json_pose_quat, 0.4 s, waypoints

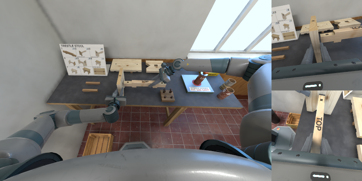R 604 -158 120, 4 64 -77, 99 -10 -3, 30. L 555 87 136, 92 -9 -38, -10 -99 0, 26. Base. Head -4 54. Camera 130 -6 702, 58 -4 -81, -7 -100 0
{"right": {"position": [0.604, -0.158, 0.120], "rotation": [0.240, -0.700, -0.627, -0.243], "gripper": 0.030}, "left": {"position": [0.555, 0.087, 0.136], "rotation": [0.027, 0.830, -0.043, 0.555], "gripper": 0.026}, "base": [0.000, 0.000, 0.000], "head": [-0.069, 0.942]}

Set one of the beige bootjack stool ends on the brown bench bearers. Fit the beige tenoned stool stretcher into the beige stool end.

{"right": {"position": [0.605, -0.138, 0.121], "rotation": [0.241, -0.700, -0.626, -0.245], "gripper": 0.000}, "left": {"position": [0.555, 0.087, 0.137], "rotation": [0.028, 0.827, -0.042, 0.560], "gripper": 0.015}}
